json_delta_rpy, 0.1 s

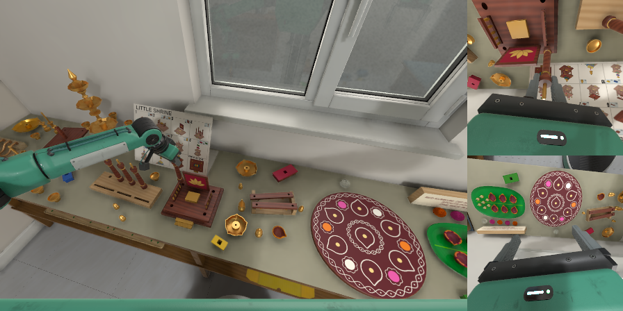R 393 -588 517, 0 0 -100, 0 100 0, 110. L 645 237 190, 26 -15 -96, 50 87 0, 24. Base. Head 0 47. Camera 134 -1 773, 68 0 -73, 0 -100 0

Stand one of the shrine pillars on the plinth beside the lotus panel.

{"left": {"position": {"x": -0.5, "y": -0.4, "z": -2.6}, "grip": 0.00}}
